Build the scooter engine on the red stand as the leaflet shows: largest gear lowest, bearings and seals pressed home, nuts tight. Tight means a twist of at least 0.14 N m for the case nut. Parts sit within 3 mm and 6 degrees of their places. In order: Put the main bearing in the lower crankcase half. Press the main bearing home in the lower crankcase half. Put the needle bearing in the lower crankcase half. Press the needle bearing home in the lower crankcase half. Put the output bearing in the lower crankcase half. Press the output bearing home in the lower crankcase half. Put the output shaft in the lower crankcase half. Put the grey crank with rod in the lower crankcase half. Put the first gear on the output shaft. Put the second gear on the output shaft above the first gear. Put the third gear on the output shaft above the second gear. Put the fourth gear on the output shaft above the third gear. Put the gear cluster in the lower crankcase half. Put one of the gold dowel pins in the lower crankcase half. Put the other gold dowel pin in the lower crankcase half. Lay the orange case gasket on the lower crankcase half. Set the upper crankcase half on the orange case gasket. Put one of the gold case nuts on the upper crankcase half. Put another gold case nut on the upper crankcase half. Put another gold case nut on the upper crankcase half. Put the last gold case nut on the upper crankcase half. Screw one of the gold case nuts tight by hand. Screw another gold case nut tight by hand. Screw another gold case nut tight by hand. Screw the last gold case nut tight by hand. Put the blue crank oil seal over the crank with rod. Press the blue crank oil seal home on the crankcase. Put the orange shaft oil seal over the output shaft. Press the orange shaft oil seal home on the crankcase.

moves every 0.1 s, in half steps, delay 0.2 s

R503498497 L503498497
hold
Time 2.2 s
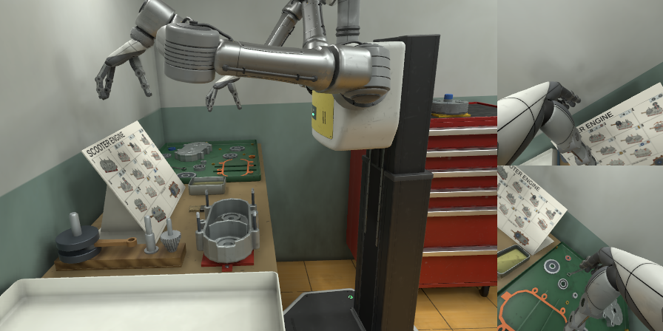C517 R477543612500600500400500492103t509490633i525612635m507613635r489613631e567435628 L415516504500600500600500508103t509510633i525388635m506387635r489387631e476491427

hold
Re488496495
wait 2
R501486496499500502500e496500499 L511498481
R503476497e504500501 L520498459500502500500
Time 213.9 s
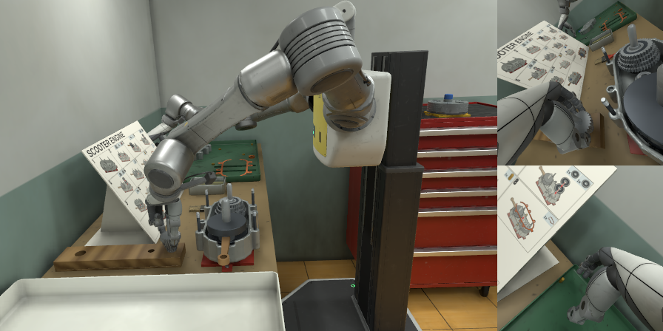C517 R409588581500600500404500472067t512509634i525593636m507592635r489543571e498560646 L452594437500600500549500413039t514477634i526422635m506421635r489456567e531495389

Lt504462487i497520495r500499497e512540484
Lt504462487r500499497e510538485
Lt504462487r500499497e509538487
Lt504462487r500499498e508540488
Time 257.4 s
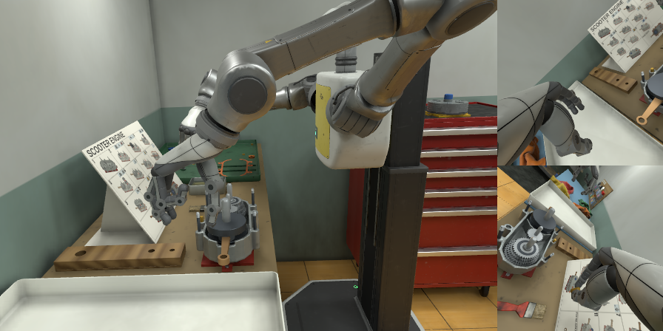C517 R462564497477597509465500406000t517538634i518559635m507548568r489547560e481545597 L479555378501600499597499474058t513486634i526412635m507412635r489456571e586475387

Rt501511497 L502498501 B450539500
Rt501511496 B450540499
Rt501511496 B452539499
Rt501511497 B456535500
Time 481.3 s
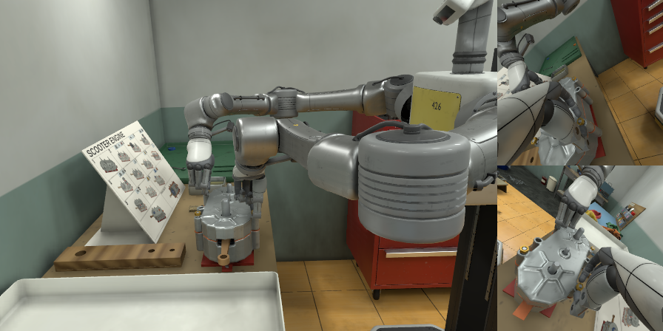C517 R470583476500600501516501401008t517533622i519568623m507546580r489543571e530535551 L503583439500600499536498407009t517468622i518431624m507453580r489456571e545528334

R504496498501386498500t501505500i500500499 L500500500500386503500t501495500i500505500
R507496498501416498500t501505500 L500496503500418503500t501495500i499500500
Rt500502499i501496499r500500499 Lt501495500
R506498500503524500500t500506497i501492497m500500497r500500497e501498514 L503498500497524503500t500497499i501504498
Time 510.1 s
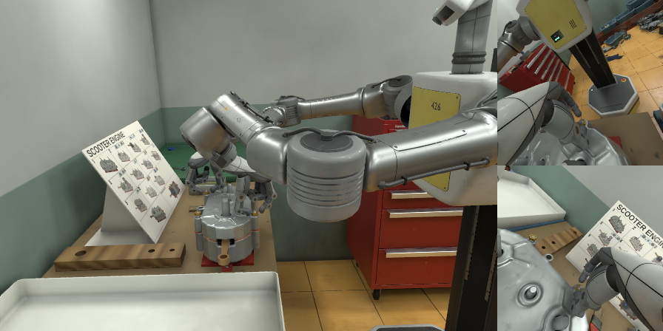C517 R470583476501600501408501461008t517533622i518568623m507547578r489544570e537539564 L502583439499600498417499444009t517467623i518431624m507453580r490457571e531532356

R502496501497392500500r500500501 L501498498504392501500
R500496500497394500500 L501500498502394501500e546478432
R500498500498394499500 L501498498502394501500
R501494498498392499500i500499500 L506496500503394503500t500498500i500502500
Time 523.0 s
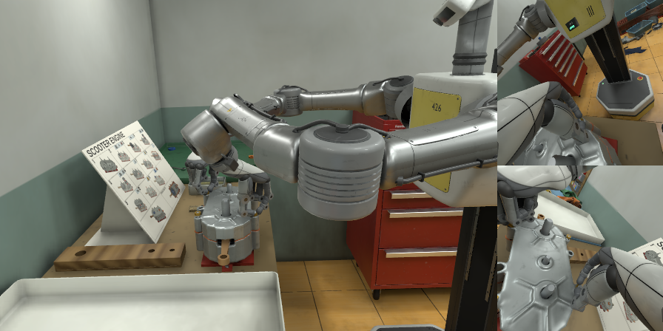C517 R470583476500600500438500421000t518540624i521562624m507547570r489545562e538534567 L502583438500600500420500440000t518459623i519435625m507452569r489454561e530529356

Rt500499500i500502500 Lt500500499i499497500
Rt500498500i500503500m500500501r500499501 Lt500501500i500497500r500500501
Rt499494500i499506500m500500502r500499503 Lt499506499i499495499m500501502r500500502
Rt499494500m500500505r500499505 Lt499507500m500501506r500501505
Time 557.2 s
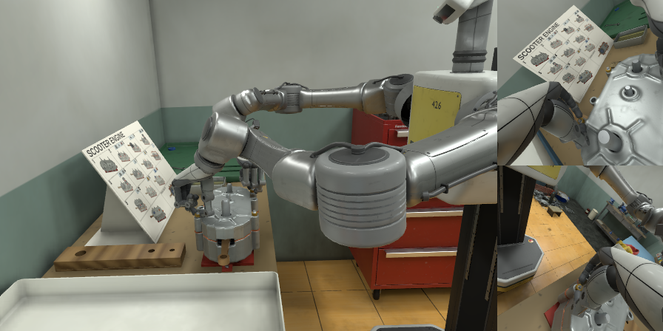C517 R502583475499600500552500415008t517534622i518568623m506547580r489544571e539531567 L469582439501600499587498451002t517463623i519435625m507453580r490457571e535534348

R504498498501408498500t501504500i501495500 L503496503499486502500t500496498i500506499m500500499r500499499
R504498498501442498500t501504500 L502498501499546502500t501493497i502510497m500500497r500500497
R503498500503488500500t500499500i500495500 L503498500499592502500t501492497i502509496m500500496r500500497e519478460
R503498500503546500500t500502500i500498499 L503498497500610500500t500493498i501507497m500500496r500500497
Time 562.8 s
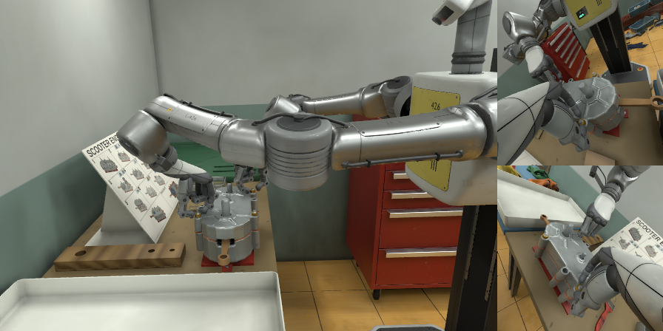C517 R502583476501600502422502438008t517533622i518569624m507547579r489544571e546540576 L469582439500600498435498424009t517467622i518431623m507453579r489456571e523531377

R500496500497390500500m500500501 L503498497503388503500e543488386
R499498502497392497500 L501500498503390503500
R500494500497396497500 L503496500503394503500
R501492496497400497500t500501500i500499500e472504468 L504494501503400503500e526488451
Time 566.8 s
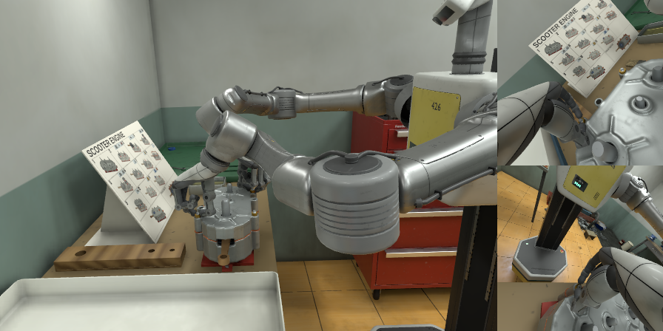C517 R502583475500600500592500460001t518538622i519564624m507547580r489544571e530534550 L469583439501600501598499480001t518461622i519435624m507453580r489456571e533539352

R503498500503558500500t500503499i500496498m500500499r500500499e517498541 L502498501497556500500t500496499i501507498m500500499r500500499
R503500500502596501500t500504498m500500497r500500497 L503498500497596500500t500496498i501507498m500500497r500500497
R503500503500610500500t501505498i501496498m500500497e548496595 L503498500500612500500m500500496
R503500503499612502500t500505499m500500497r500500497 L501500498503612500500t500496499r500500497
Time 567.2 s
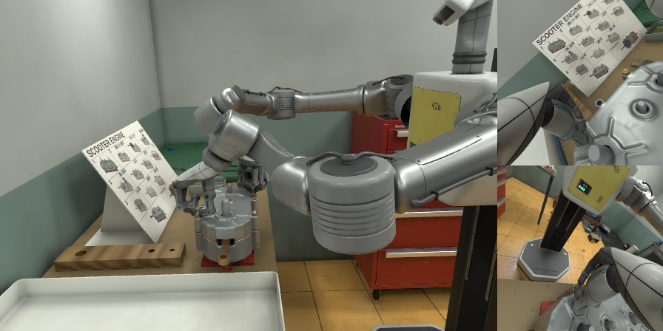C517 R502582475500600501582501443000t518539622i519562623m507547579r489544571e530534552 L469583439501600499592499462000t518460622i519436623m507453579r489456571e533538351

R504500501499610502500m500500497r500501497 L500500497503608500500m500500497r500499497
R504500501499608502500t500506499i500496499m500500497 L501498498500606500500
R504502501497606500500t501507498i501495498m500500497r500501497 L503498500500606500500t500497499
R506502500496604502500t501507497i501494497m500501497 L503498500501606498500t500497499m500500499
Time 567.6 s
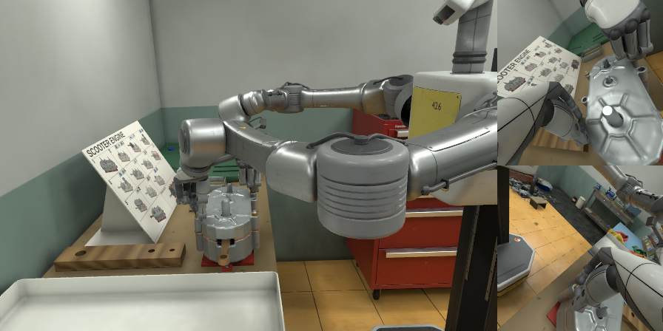C517 R502582475500600503517502401000t518539622i519562623m507547575r489544567e540531570 L469582439500600499538499407000t518460622i519436624m507453575r489456566e535532348

R507502498497606503500t501508497i502492497r500501497e521554518 L503500500501610498500
R505502497499612502500t501507497i501493497m500500498 L502500501500614497500t500497499
R505500497499616502500t500503499i500497499m500499500r499500500 L502500501498614499500t500499499i500502499
R504500495499614504500t500499500i499500500m500499501r500499502 L503500500498612499500t500499500i500499500
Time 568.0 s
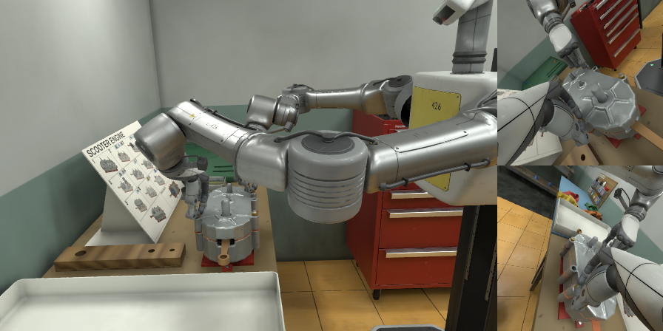C517 R502582476501600502436502424000t518539622i519562623m507548571r489546563e547537578 L469582439499600500452500412000t518460622i519437623m507453574r489455566e525533369

R504500495499580504500i500501500 L504500498498578499500t500500499m500500501
R503500497500536503500t500499500 L506498500496534499500t500501500i500498501
R503498497t500499500i500502500 L504498498496508502500
Rt500498500i500503500 Lt500502500i500497500
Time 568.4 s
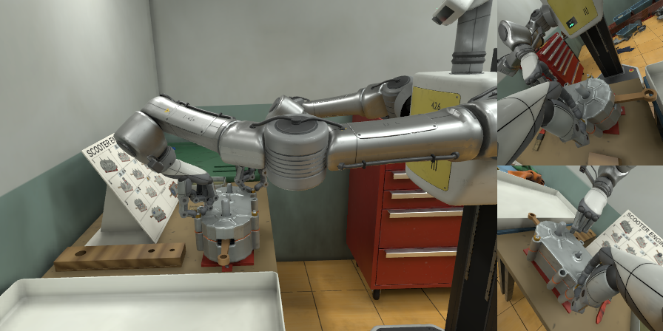C517 R502582475500600500405500469001t518538622i519563623m507547572r489545565e543544571 L469583439500600501413501450001t518461622i519436623m507453574r489455566e521531388

Rt499495500i499505500m500500502r500500501 Lt499505500i499496500m500500501r500500501
Rm500500505r500499504 Lt499505500m500500503r500501503
Rm499500506r500499505 Lm500500504r500501504
L504498498m500500504r500501504
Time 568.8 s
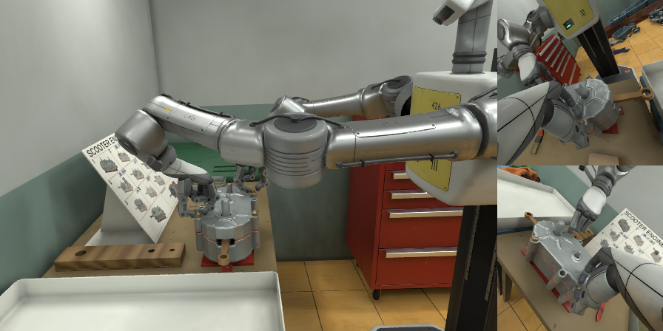C517 R502582475500600501405500470006t517535622i518567623m507547574r489544565e542544570 L469582439500600500413500451006t517465622i518432624m507453575r489455566e521531390

R501498498500484500500r500500502 L504498498500484500500
R503500500501448498500m500501502r500500502 L503498497500448500500e509508441
R503500500501416498500 L503498497500416500500
R501496498498402499500 L504498495502402501500e526510382
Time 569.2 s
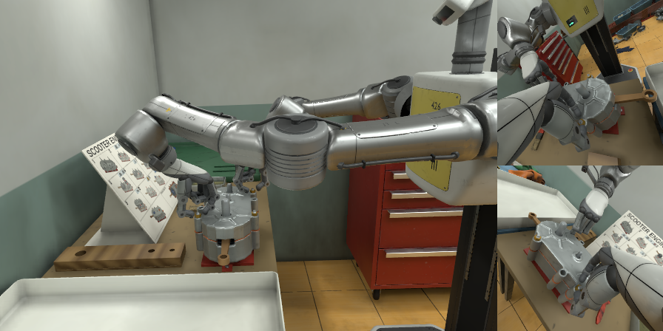C517 R502583475501600501411501455009t517533622i518569624m507547579r489544571e544543573 L469583439500600499422499438008t517467622i518431624m507453580r489457571e522532384

R501496498497400500500 L504498498503400503500
R500496500497402500500 L503498497504400501500
R500496500498402499500 L503498497504400501500
R500496500497402497500 L503498497504400501500
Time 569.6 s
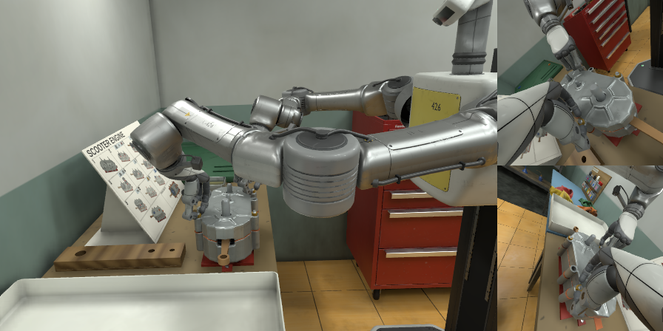C517 R502583475500600502453502412009t517533622i518569624m507547580r489544572e547536578 L469583439499600498472498404008t517467622i518431624m507453580r489457571e526533366

R501496498497400497500 L504498498503400503500
R503496497498400499500 L504498501502400501500
R503496497500400497500t500502500i500497500 L505496504502402501500t500498500i500503500
R501498498501400498500t501505500i501495500 L503498503503402503500t501496500i501505500
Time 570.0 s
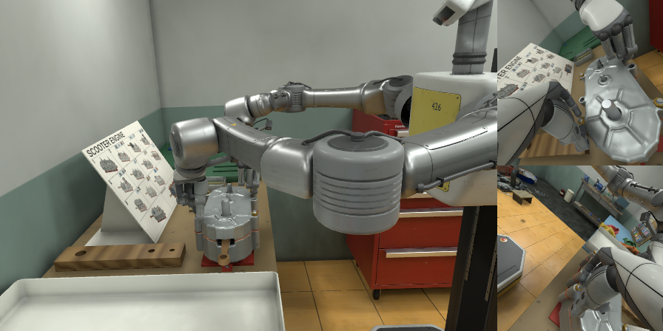C517 R502583476500600501522501402009t517533622i518569624m507547580r489544572e543531573 L469583438500600498543498410008t517467622i518431624m507453580r489457571e534531349

R501498498501398498500 L502498501502400504500t501496500i501506500
R503496500501400498500t501505500i501495500 L503498500500400503500t501495500i501506500
R503496500501414498500t501504500i500495500e465496419 L503496503500414503500t501496500i500500499
R503496500501452498500t500499500i500495500 L503496503499452502500t501496500
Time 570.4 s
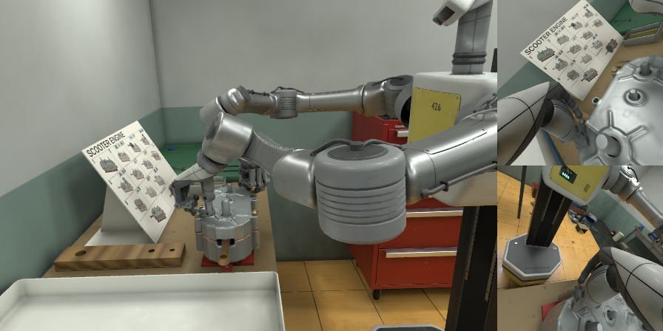C517 R502583475500600500581500441002t517537622i519564624m507547580r489544572e533534558 L469583439501600500591499459002t517463622i519435624m507453580r489457571e535533348

R504498501503502500500t500502499i500498498 L502498501499502502500t500499500i500503499
R504500501502558501500t501505498i501496497m500500498r500500498 L502500501499558502500t500496498i501507498m500500499r500500499e514486472
R502500501500596500500m500500496r500500497 L501500498500596500500m500500497r500500497
R502500501500608500500t500506498r500500497 L501498498500608500500t500496499m500500497
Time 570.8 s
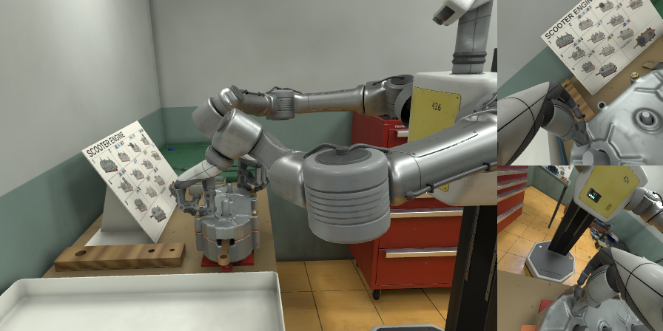C517 R502582475500600500587501451000t518538622i519561623m507547579r489544571e531534552 L469582439500600500596500471000t518460622i519437624m507453579r489457571e533535351

R503500503500606500500t500506498m500500497r500500497e547490583 L501500498500606500500t500496499m500500497r500500497
R503500503497604500500t500507498i500495498m500500497r500500497 L501500498500604500500t500496499m500500497r500499498
R503500503497604500500t501508498m500500497r500500497 L501500498501602498500m500500497r500499498
R503500503499604502500t501508497i501493497m500500497r500501497 L501500498501604498500
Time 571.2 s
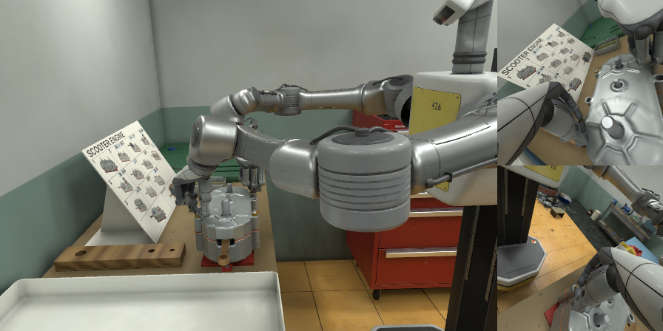C517 R502582475500600501530501405000t518539622i519562623m507547575r489544567e540532570 L469582439500600499549499413000t518460622i519437624m507453575r489456567e535528348

R504502501499604502500t501508497m500500497r500501497 L503498500503606500500i501506498r500499498
R506500500499606502500t501509497i502491496m500500497e524548524 L503498500501608498500
R504500498497612500500t501509497r500501498 L503500500501612498500m500499499
R504500498499616502500t500504498i500495498r500500499 L502500501500616500500t500498499i500503499
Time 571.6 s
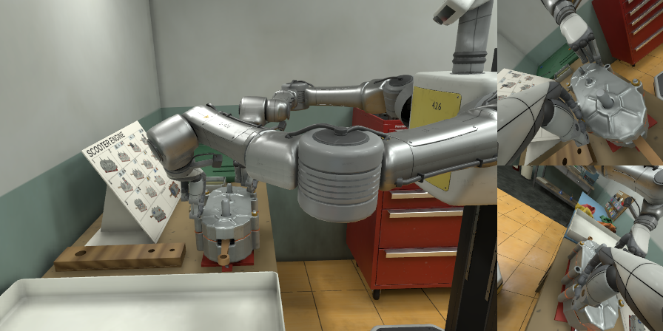C517 R502582476501600502457502410000t518539622i519563624m507547571r489545563e547533579 L469582439500600500476500403000t518460622i519437624m507453573r489455565e528531361

R504500498500618503500t500501500i499500500m500500502r500500501 L503500500498618499500t500499500i500499500m500500501r500501501
R503500497500588503500t500500499m500500502 L503500500498588499500t500501500m500501501
R501500498500544503500t500499500i500501500 L504500501498542499500i500499500r500500501
Rt500498500i500502500 L504498498497482500500t500501500i500498500e499498492
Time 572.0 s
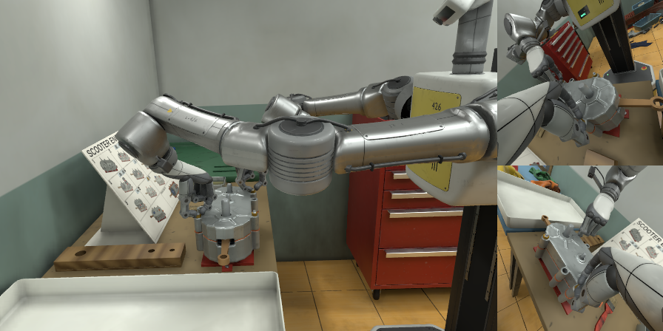C517 R502582476501600500408501460000t518539622i519563623m507547571r489545563e545542574 L469582439500600501418501442000t518461622i519437624m507453573r489455565e522531382

Rt500498500i500502500 L505498497497428500500t500502500i500498500
Rt499495500i499505500m500500502r500499503 L504498495499394502500t499505500i499495500e525508371
Rm500500505r500499505 L504498495500384500500i499496500m500500503r500501503
Rm500500506r500499505 L503496497502382501500m500500505r500501504
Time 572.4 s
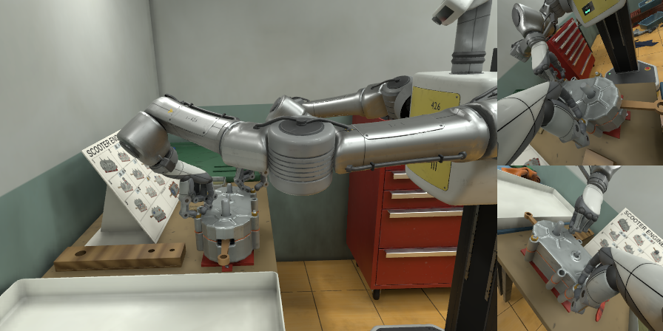C517 R502582476500600500405500470004t517536622i519566623m507547572r489545564e542544570 L469583439500600499442499418004t517464622i519434624m507453574r489455566e524531374

Rm500500502r500500504 L503496500503382503500m500500505r500501504
Rt500499500m500500502r500500503 L504496501503388503500
Rm500500502 L504498501504396501500
Re500502497 L506498502504402501500t500497500i500502500m500499501r500500501e520510465
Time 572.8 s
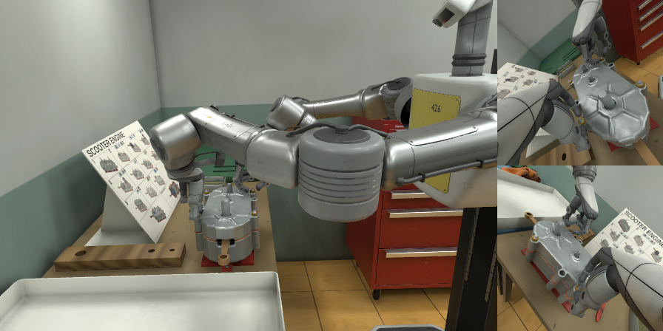C517 R502582475500600500405500470008t517533622i518569624m507547577r489544570e542544570 L469583439500600498512498401008t517467622i518431624m507454579r490456570e530530356

Rm500500502 L506498502503398503500t501495500i501505500e512546484
L503500503502392504500t501495500
R503500500 L500498503502386504500t501495500i500505500
L502498501500394503500t501495500i499500500
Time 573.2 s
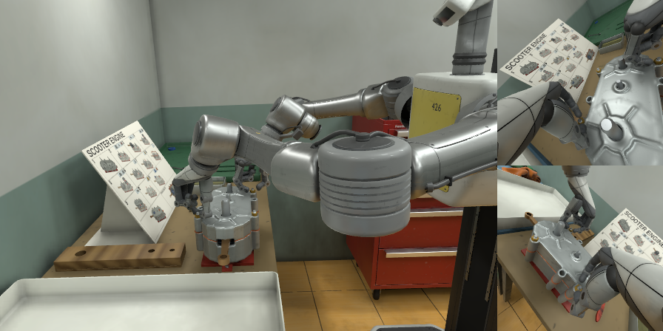C517 R502582475500600501405500470009t517533622i518569624m507547580r489544571e542544570 L469583439501600499582499442003t517463622i519434624m507453580r490457571e535533348

L502496501500434503500t501495500
L502498501499486502500t500499499i500502499
L500498500499546502500t500495498i501507498m500500499r500500499
L501500498499590502500m500500497r500500497
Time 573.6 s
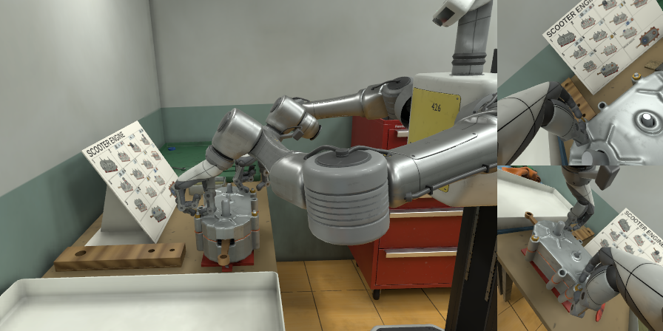C517 R502582476500600500405500470009t517533622i518569624m507547580r489544571e542544570 L469582439500600501599500487000t518460623i518435624m507453580r490457571e532537353

L503500497500608500500m500500496
L500500497501608498500t501494498i501505498r500500497
L500500497501604498500t501495498m500500497r500500497
L500500497503602500500m500500497r500499498
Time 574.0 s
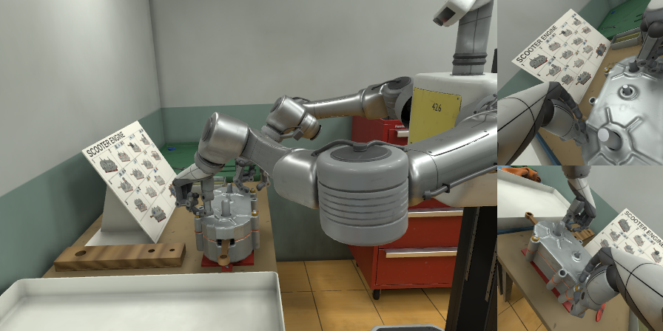C517 R502582475500600501405500470009t517533622i518569624m507547580r489544571e542544570 L469582439501600499567499426000t518460623i519437623m507453576r490456568e535532347

L500500500503606500500
L502500501501612498500t501493497i501507497m500500498r500499498
L504500501501616498500
L504500501501616498500t501493498i502508497m500500498r500499497e455504625
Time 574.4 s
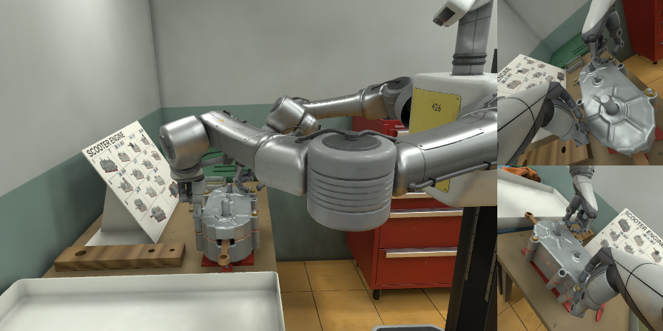C517 R502582475500600501405500470009t517533622i518569624m507547580r489544571e542544570 L469582439500600499497499400000t518459622i519436624m507453573r489455565e530532356

L504500501498616499500t500496499i500504499m500500499r500500499
L504500501498616499500t500499499i500500501m500500501r500500502
L506502502498590499500t500500499i500499500r500501502
L506500502498544499500t500501500
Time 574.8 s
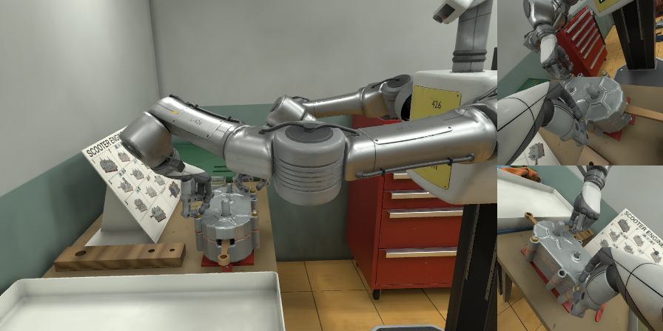C517 R502582476500600501405500470009t517533622i518569624m507547580r489544571e543544570 L469582439499600501431500427000t518460623i519436624m507453572r489455563e524532375

L507498498t500501500i500498500
Lt500501500i500498500
Lt499505500i499495500m500500501r500500501
Lt499506500i499497500m500500504r500500503
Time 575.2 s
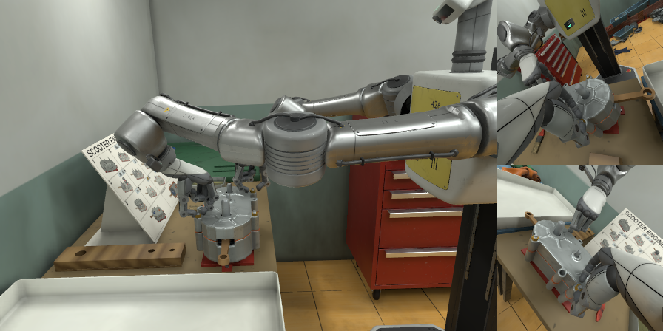C517 R502582475500600500405500470009t517533622i518569624m507547580r489544571e543544570 L469582439500600501413501451002t518462622i519434624m507452573r489456565e521531390

Lt499504500m499500505r500501504
Lm499500505r500501504
R501498498500494500500 L504498498499490502500
R501498498500470500500 L503498500499456502500m500500502r500500502e505504451
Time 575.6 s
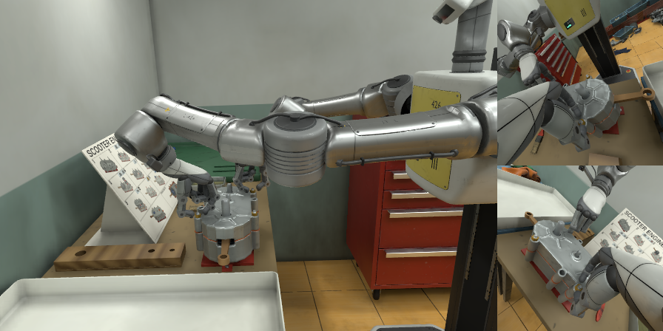C517 R502582476500600500405500470009t517533622i518569624m507547580r489544571e543544570 L469582439500600500413500451009t517467622i518431624m507453578r490457569e521531390

R501498498500448500500 L503498497500420500500
R501498498500438500500 L504498495503402500500
R501496498498436499500 L504498495503398500500e534506381
R503498500497434500500 L503498497502398501500
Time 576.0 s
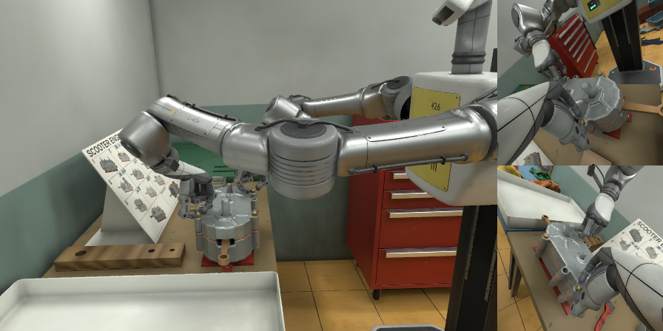C517 R502583476500600501415501447009t517533622i518569624m507547580r489544571e545543574 L469583439500600499438499421009t517467622i518431624m507453580r490457571e523531379

R502498501497434500500 L503496500502398501500
R502498501499436502500 L503498500503398503500
R500496500500436500500 L503498500503398503500
R500498500498436499500 L506498500503400503500
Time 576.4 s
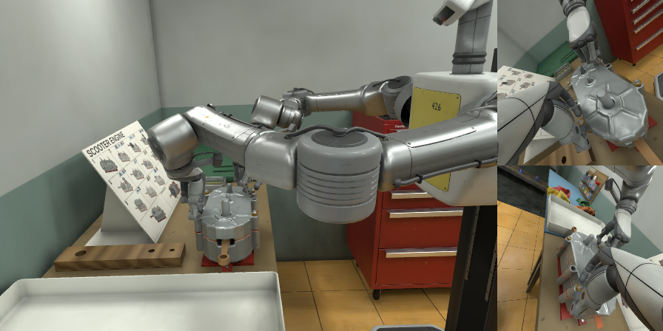C517 R502583476500600501448500414009t517533622i518569624m507547580r489544571e548537579 L469583439501600498507498400009t517467622i518431624m507453580r490457571e530531357

R501496498498442499500t500501500i500499500 L504496501503408503500t500499500i500502500
R501498498498464499500t501505500i501495500 L503500503503442503500t501495500i501505500
R501500498500486500500 L503502503i501505500
R503504500t501505500i501495500 L503502503t501495500i501506500
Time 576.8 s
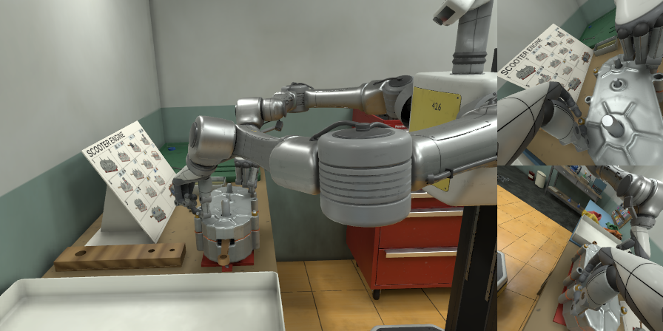C517 R502582475500600500490500400007t517534622i518567624m507547580r489544571e546532577 L469582439501600499569499428006t517466622i518433624m507453580r490457571e535528347

Rt501504500i500495500 Lt501496500i501506500
Rt500499500i500495500 Lt501496500i500500499
Ri500495500 Lt500499500i500501499
Rt501508497i502493496 L501500498t502483493i503517491m500500498r500500498
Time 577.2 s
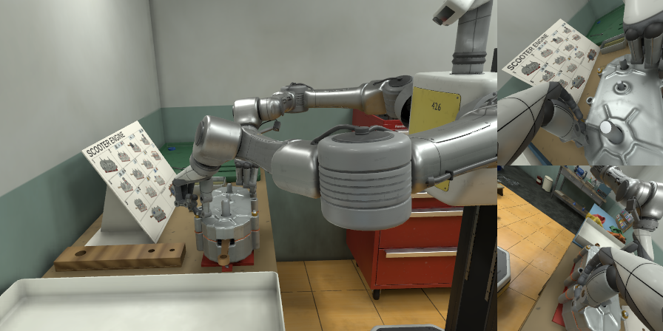C517 R502583475500600500491500400000t518538622i519562624m507547580r489544571e546532577 L469583439500600500570500429000t518461622i519438624m507453580r490457571e535529347

R502500501500504500500t503526489i505479485m500500497r500500497 L501500498499504502500t504469483i507531479m500500496r500500497
R502500501500522500500t505539478i508468472 L501500498499522502500t506459473i510538467r500500497
R502500501500542500500t506542473i509464466m500500496r500500497 L501502498500540500500t506459472m500500497r500500497
R500500500500552500500t506542473m500500497r500500497 L501502498500552500500t506459472i510538466m500500497r500500497
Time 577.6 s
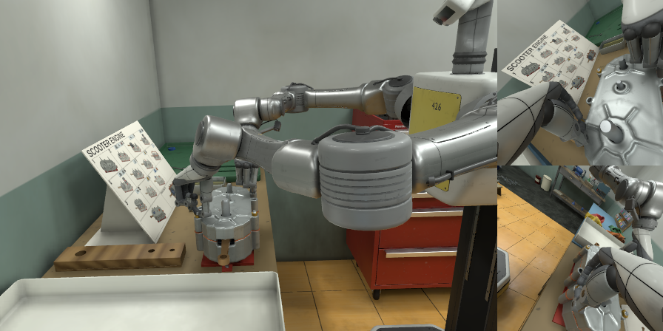C517 R502583475500600500488500401000t518538622i519561624m507547578r489544569e546532577 L469583439499600499568500427000t518460623i519438624m507453577r490457569e535529347

R501500498500554500500t506542473m500500497r500500497 L499502502500554500500t506460473i511540466m500500497r500500497
R503500497500554500500t506541473m500500497r500500497 L497500503498556499500t506462473i511541465m500500497r500500497
R503500497499556502500t506540473m500500497r500501497 L499500504498556499500t506462473m500500497r500499497
R501500496499556502500t506540473i509461465m500500497r500501497 L499500504500556500500t506462473m500500497r500499497
